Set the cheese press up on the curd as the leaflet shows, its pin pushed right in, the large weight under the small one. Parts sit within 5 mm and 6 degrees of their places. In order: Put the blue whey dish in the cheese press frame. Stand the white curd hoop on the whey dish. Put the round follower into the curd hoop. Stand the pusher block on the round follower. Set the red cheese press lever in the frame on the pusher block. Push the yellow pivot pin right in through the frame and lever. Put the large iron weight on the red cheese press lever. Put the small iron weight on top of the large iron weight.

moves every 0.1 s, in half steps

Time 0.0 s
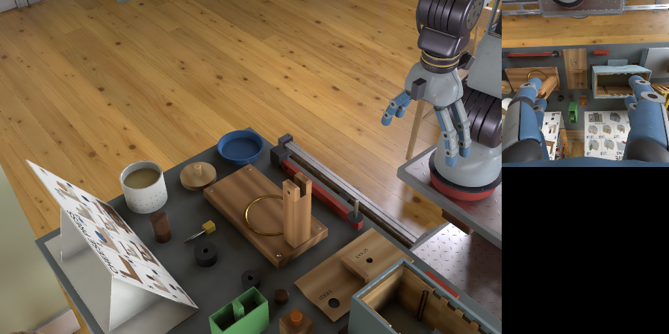C542 R572665450500600500561500421126t518426647i518574647m482574647r482426647e634593520

hold
B500498501
B500494504
B500487507
B500480511
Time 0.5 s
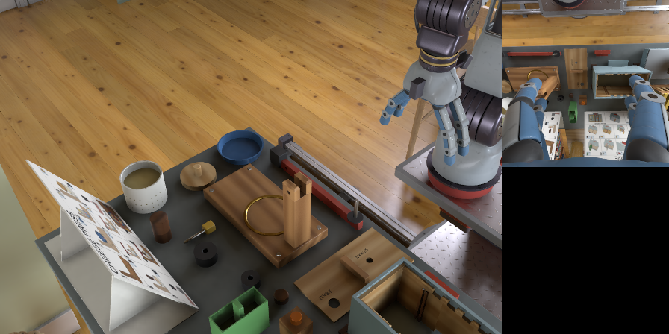C542 R571665451500600500562500422126t518426647i518574647m482574647r482426647e632593522

B500473514
B500467518
B499461521
B498456524
B497451527
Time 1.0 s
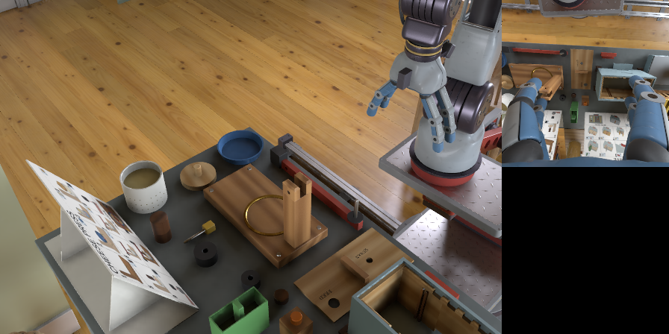C542 R567665458500600500567500426126t518426647i518574647m482574647r482426647e623593534

B496446529
B495442532
B493438534
B490435535
B488432536
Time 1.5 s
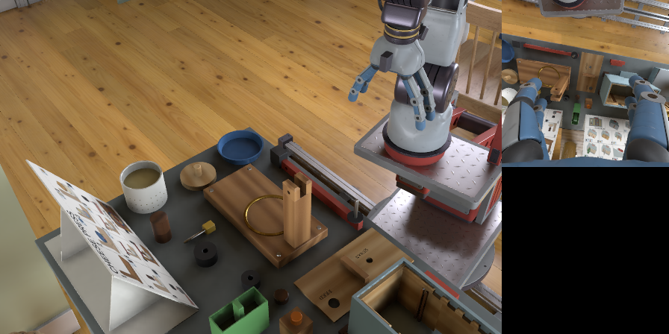C542 R560665475500600500577500436126t518426647i518574647m482574647r482426647e607593555

B486431537
B484430538
B482430539
B480431539
B478433538
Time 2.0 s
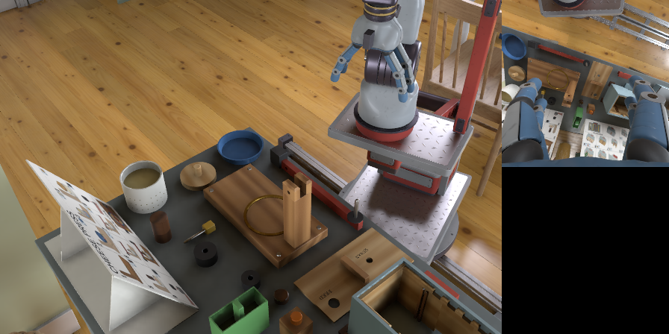C542 R554665495500600500585500448126t518426647i518574647m482574647r482426647e589593581

B476435537
B476437536
B475440534
B475445533
B475449531
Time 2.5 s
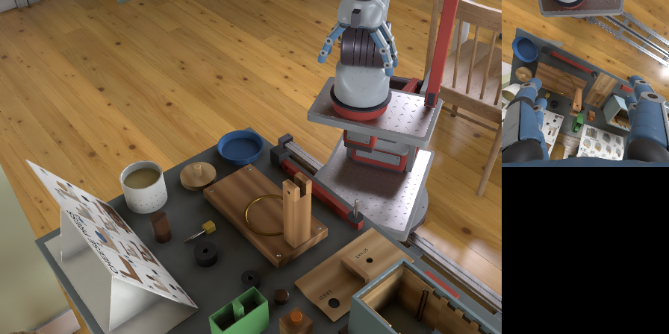C542 R550664514500600500591500458126t518426647i518574647m482574647r482426647e572593605

B476454528
B478459525
B479464523
B481469520
B484474517
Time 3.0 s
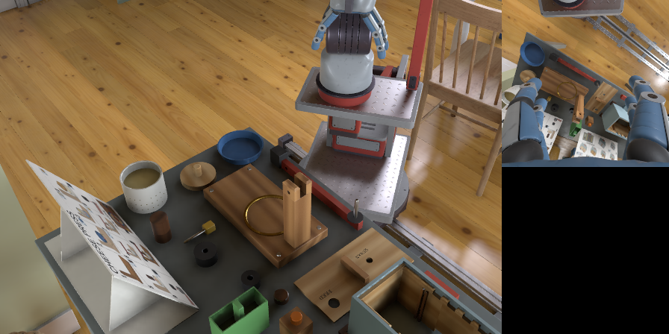C542 R548665531500600500595500467126t518426647i518574647m482574647r482426647e561593623

B488480513
B491486509
B494492506
hold
hold
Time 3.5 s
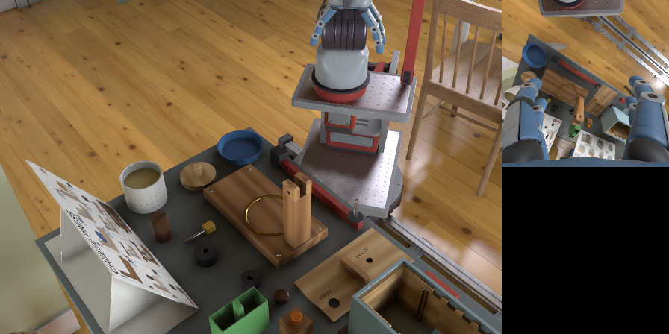C542 R547665535500600500595500470126t518426647i518574647m482574647r482426647e558593629

hold
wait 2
Rt500498499i500502499m500502499r500498499
Rt500491495i500509495m500509495r500491495
Rt500482488i500519489m500519489r500481489
Rt500477484i500524485m500524485r500476485
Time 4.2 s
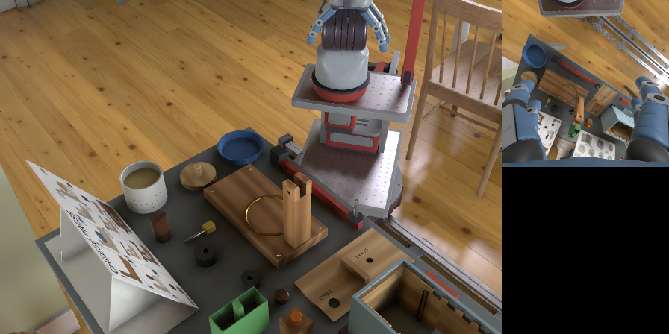C542 R547665535500600500595500470126t518413639i518586640m482586640r482414640e558593628

Rt500481485i500521486m500521486r500479486
Rt500490491
hold
hold
hold
R496484501t500503502i500496502m500496502r500504502
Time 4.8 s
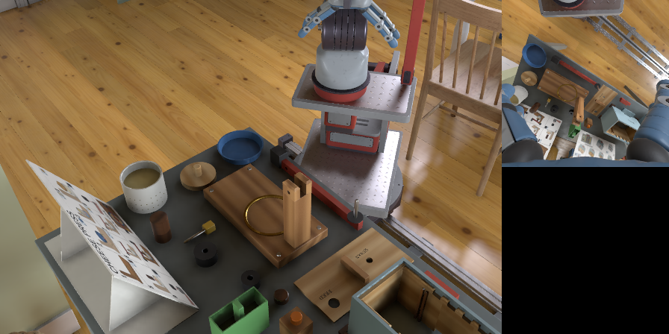C542 R547665535500600500595500470126t518399627i518602629m482602629r482398629e558593628

R487476506500498500500t500507506i500492505m500492505r500508505
R468510513498496500500t500510508i500489506m500489506r500511506
R451554519500494500500t500511509i500489507m500489507r500511507
R440578522500494500500t500511509i500488508m500488508r500512508
R438584523500494502500t500504503i500495504m500495504r500505504
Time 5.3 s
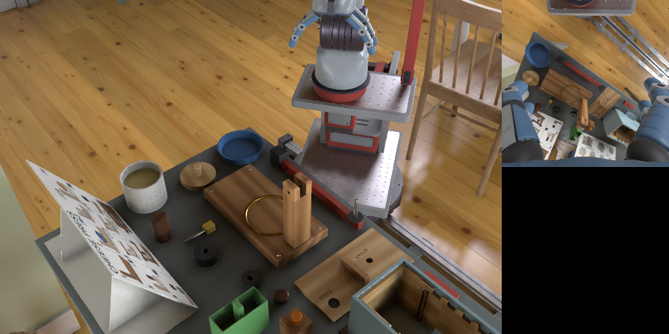C542 R538672539501600500596499474126t518412638i518588638m482588638r482412638e561593629

R438584525500494502500t500507503i500487506m500487506r500513506
R438584525500494502500t500501501i500499501m500499501r500501501
R436584525500492502500t500502502i500497502m500497502r500503502
R436584525500492502500t500501502
R438586525500494502500t500507503i500488505m500488505r500512505
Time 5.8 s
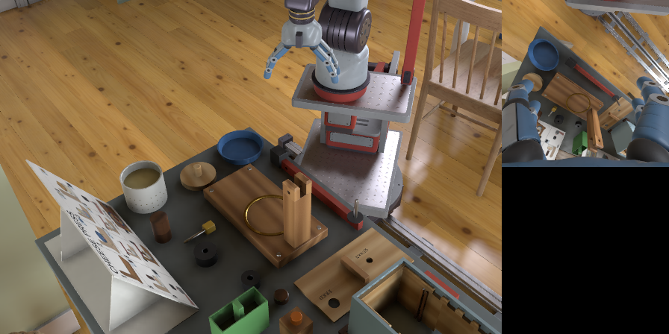C542 R521695546501600500598499480126t518417641i518582642m482582642r482418642e563592620

R438586525500494502500t500520507i500469509m500469509r500531509
R436584525502492502500t500499500i500502500m500502500r500498500
R436584525502492502500t500494498
R438584525500494502500i500517494m500517494r500483494
R438586525500494502500
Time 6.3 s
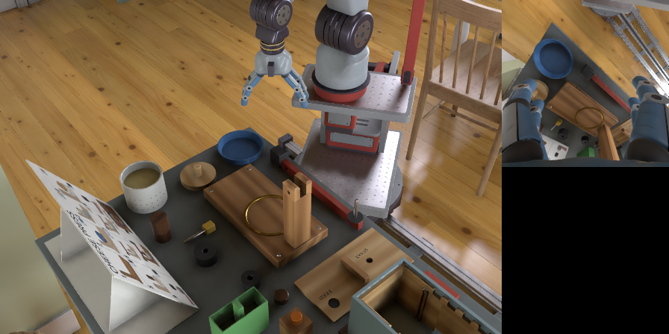C542 R504718553501600500599499486126t518419643i518579644m482579644r482421644e551591603

R436586523499492504500
R436586523499492504500
R436584525500494502500
R436584525502494502500
R440580524502494502500
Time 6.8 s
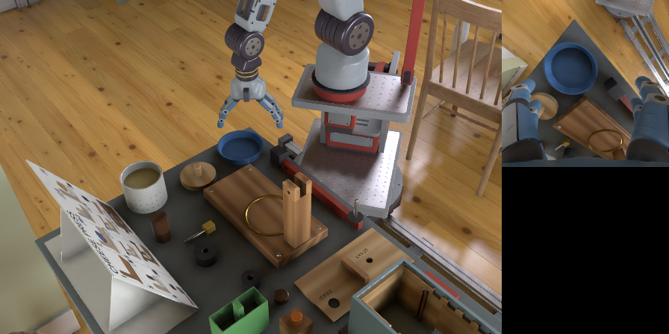C542 R487741560501600500600499493126t518418642i518581642m482581642r482419642e526597588

R449574519500494502500
R468558512
R487542504
R498520500
R500506500
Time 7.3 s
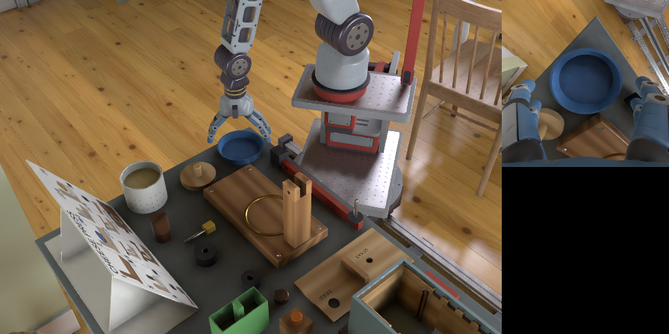C542 R479755563500600500600500495126t518418642i518581642m482581642r482419642e511605582

hold
hold
R500512498
R501526496
R503532496
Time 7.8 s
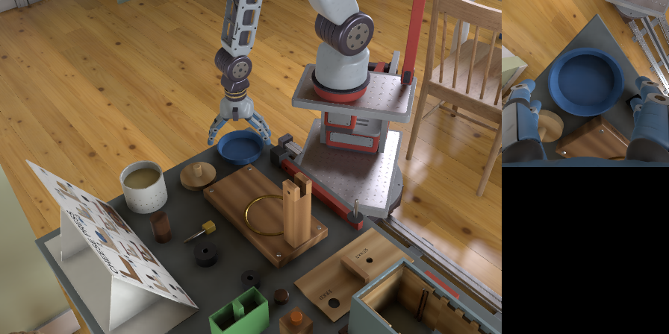C542 R479758563500600500600500495126t518418642i518581642m482581642r482419642e508607580

R500530498
R500526500
R500520500
hold
R500504500
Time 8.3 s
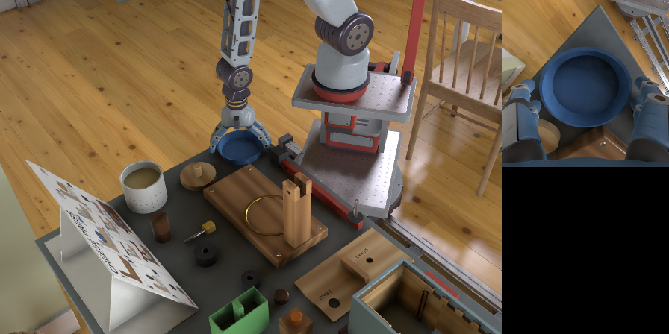C542 R480764562500600500600500495126t518418642i518581642m482581642r482419642e503610577

hold
R500500500
Rt500504502i500498501m500498501r500502501
Rt500507504i500494503m500494503r500506503
Rt500510504i500491504m500491504r500509504
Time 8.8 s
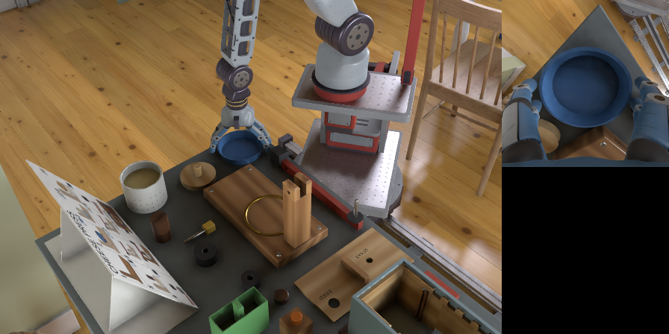C542 R480764562500600500600500495126t518422644i518580643m482580643r482420643e503611577

Rt500510502i500489503m500489503r500511503
Rt500508501i500490502m500490502r500510502
Rt500496499i500496501m500498501
Rt500496499i500493503m500492503r500507503
Rt500504502i500483505m500481505r500517505
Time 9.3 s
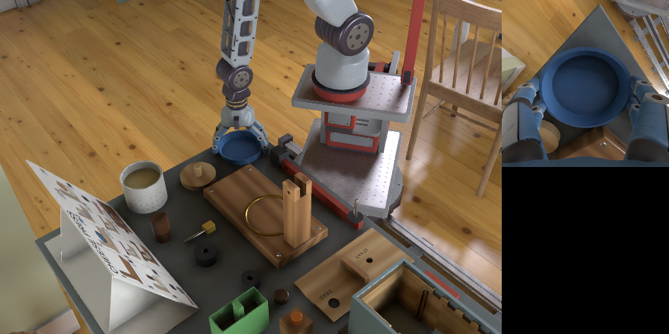C542 R480764562500600500600500495126t518426645i518571646m482572646r482428646e503611577

Rt500513504i500472506m500470506r500528506
Rt500514504i500472505m500471505r500531506
Rm500473505r500532506
Rr500531506
R500498500
R500480500
R500458498
R504432486
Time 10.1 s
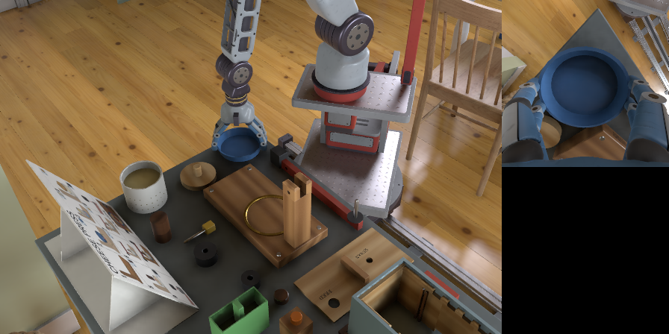C542 R480761562500600500600500495125t519427646i518568647m482569647r482428646e507608579

R509418469
R519432442
R525462413
R529486397
R529498395
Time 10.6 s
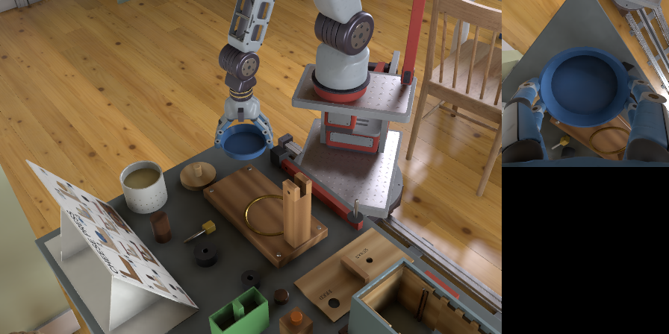C542 R485745544500600500600500495125t519427646i518568647m482569647r482428646e521602577

R529502395
R530504393
R530504393
R530504393
R529502395
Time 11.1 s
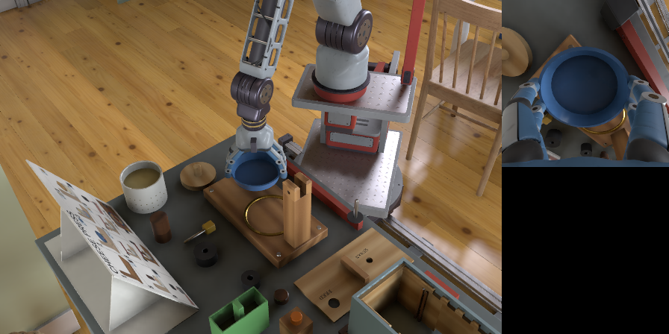C542 R493746515500600501600500495125t519427646i518568647m482569647r482428646e524607562

R529502397
R529502401
R525504411
R516516444
R507526477
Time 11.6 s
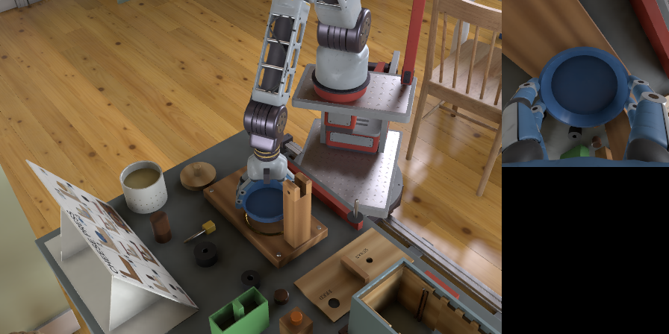C542 R499747492500600501600500495125t519427646i518568647m482569647r482428646e527615548

R501518494
hold
hold
hold
R502506502
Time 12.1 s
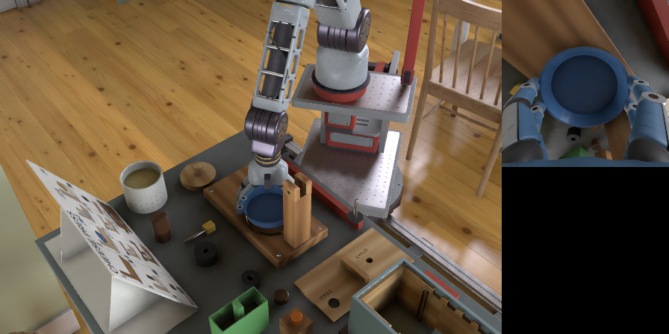C542 R499751491500600500600500495125t519427646i518568647m482569647r482428646e526616546

R504514503
R506518503
R504516503
R502516500
R500516500
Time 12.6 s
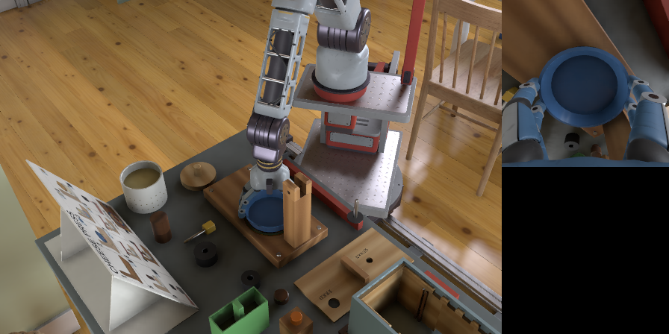C542 R500755491500600500600500495125t519427646i518568647m482569647r482428646e525618544

R500510500i501475504r501532505
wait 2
Rt499509503i501481504m501480504r501524505
Rt500503501i500494502m500493502r500508503
Rt500499500i500500501m500500501r500499500
Ri500501500m500501500
hold
Rt500500501i500500501m500500501r500500501
Rt500498499i500502500m500502500r500498500
Rt500494497i500507498m500507498r500494498
Rt500494496i500508496m500508496r500494497
Rt500497498i500506497m500506497r500496498
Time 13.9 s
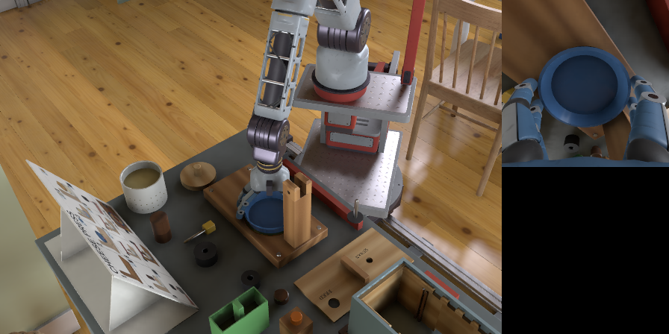C542 R500756491500600500600500495126t519420643i518577645m482577645r482421644e525619544

Rm500502498r500499499
Rt500501501
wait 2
R500498500
R498480502
R487462504
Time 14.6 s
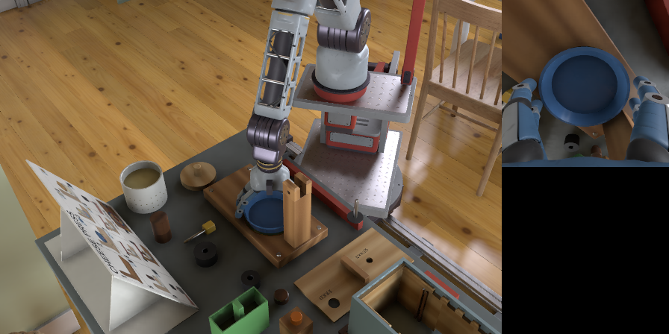C542 R500755492500600500600500495126t519420643i518579644m482579643r482420643e525618545

R458458514
R424464523
R405468529
R401474530
R398476532
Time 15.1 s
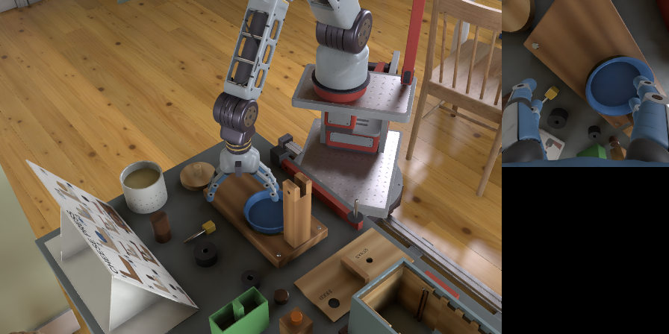C542 R483746497500600500600500495126t519420643i518579644m482579643r482420643e518615553

R398476532
R398474532
R398474532
R398474534
R398476532
